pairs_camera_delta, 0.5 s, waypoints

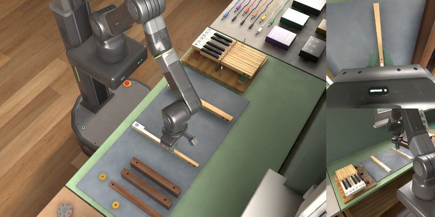R 41 146 1348, 0 56 83, -58 68 -45, 18. Base. Camera 1258, -1 -56 -83

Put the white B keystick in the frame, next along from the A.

position x=+1 y=+14 z=+21 | base forward=+0 left=+0 turn_left=+0.0
